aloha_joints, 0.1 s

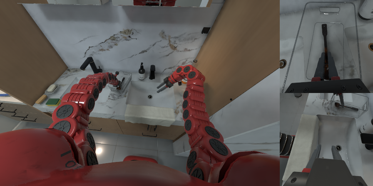R joints 27 23 -12 12 29 -39 -82, 683 -94 137, 0 57 -82, 100 0 -1, 36. L joints 37 32 -17 -9 16 -9 160, 796 281 25, 51 -5 -86, -10 -100 0, 8. Torso joints 695. Camera 161 8 735, 62 6 -79, 10 -99 0
[0.637, 0.557, -0.296, -0.165, 0.275, -0.155, 2.801, 0.11, 0.480, 0.394, -0.212, 0.204, 0.498, -0.676, -1.423, 0.46, 0.695]

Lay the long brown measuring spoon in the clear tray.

[0.633, 0.557, -0.294, -0.164, 0.273, -0.156, 2.803, 0.33, 0.479, 0.394, -0.212, 0.204, 0.498, -0.676, -1.423, 0.46, 0.695]
